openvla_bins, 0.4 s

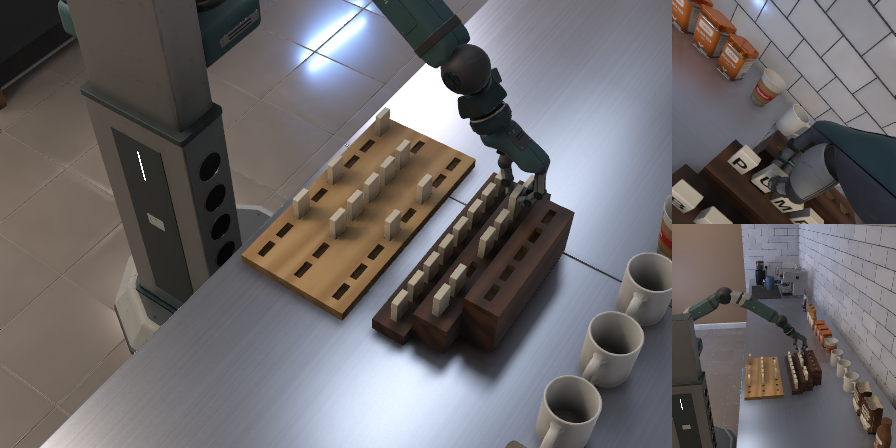R 297 -51 1503, 0 69 73, 81 42 -40, 7, tips 15 34 124, 24 56 126, 6 57 125. Base. Camera 2099, -2 -65 -76

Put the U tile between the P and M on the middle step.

128 130 128 134 133 133 0 128 128 128 128 128 128 128 128 128 128 128 128
